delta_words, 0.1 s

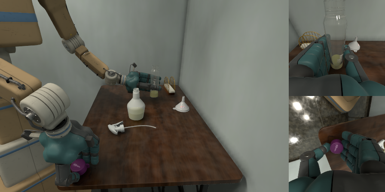R -201 425 414, 4 96 29, 10 -29 95, 35, tips 0 -34 179, 43 27 184, 14 27 184, -14 27 184, -43 27 184. L 69 360 993, 98 20 8, 8 -1 -100, 41, tips 0 33 195, 43 -33 198, 14 -33 198, -14 -33 198, -43 -33 198. Camera 459, 1 40 92, 100 -2 0

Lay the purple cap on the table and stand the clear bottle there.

R left 2 down 6 away 3 tipaway 1 close 15t500525492i500487496m500486496r500486496l500487496 L right 1 down 1 near 1 tipaway 0 close 15t501396439i499562480m499562480r501562480l501562480
